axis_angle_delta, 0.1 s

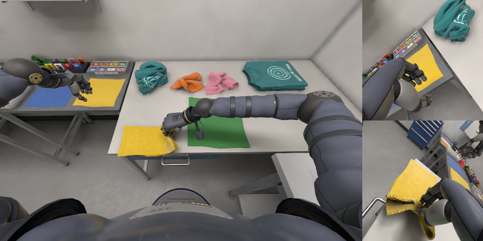R 413 50 882, 0 18 -98, -1 98 18, 0, tips 18 45 121, 18 60 125, 3 55 125, -12 52 121, -28 54 109. L 544 419 1003, 0 0 -100, -100 0 0, 31, tips 15 -24 124, 21 -70 125, 4 -70 125, -12 -71 122, -28 -73 109. Base. Head 0 56. Camera 121 0 1427, 56 0 -83, 0 -100 0

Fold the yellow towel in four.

right position: -0.1 1.7 2.2; rotation: -1.00 0.02 0.00 0.5; thumb: 0.3 3.2 -1.9; index: 0.2 -2.5 -1.1; middle: 0.2 -1.1 -0.6; ring: 0.0 0.0 0.0; little: 0.0 0.0 0.0
left position: 0.0 0.0 0.0; gripper: 3.2; thumb: 0.0 0.0 0.0; index: -0.1 0.0 0.0; middle: 0.0 0.0 0.0; ring: 0.0 -0.1 0.0; little: 0.0 0.0 0.0
base: 0.0 0.0 0.0
